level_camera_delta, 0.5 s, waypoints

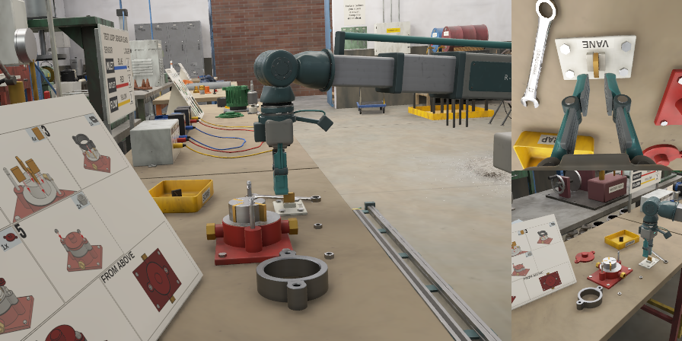R 36 252 1097, 0 100 0, 4 0 -100, 18. Base. Camera 302, -1 20 98, 100 5 0

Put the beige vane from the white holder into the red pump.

R500517500 B500500500
